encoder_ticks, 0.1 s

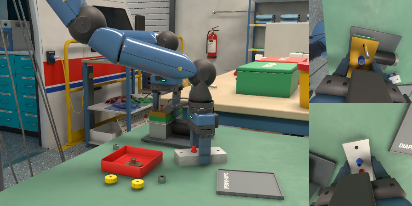R joints 6 28 46 0 -74 -13, 576 -269 16, 1 0 -100, 11 -99 0, 64. L joints -32 25 64 0 -89 90, 508 -51 87, 0 0 -100, 85 -53 0, 58. Torso joints 801. Base. Camera 386 -1166 347, 7 98 -20, 100 -7 0
2119,2366,2574,2051,1208,1904,64,1683,2332,2780,2046,1034,3076,58,801,0,0,2048

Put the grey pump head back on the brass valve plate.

2119,2368,2570,2051,1210,1904,47,1682,2330,2783,2045,1032,3077,80,801,0,0,2048
